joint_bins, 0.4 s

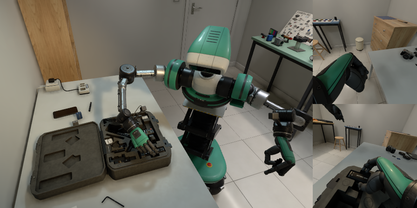R joints -58 127 69 90 153 -41 -35, 603 -101 830, -21 51 -83, 68 69 25, 39, tips 15 19 124, 24 74 125, 7 73 125, -10 41 61, -22 39 55. L joints 76 74 -28 110 60 -79 88, 624 375 981, 47 -39 -79, -64 -77 0, 0, tips 21 -44 80, 17 -48 124, 6 -44 74, -10 -41 66, -22 -39 59. Torso joints 96. Base. Camera 1235 215 1615, -73 -35 -58, -45 89 2

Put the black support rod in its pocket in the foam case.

140 127 128 128 127 120 139 102 128 129 128 128 128 128 128 128 128 128 128 130 127 128 130 128 128 128 128 128 128 128 0 128 128 128 128 128 128 128 128 128 128 128 128 128 128 128 128 128 128 128
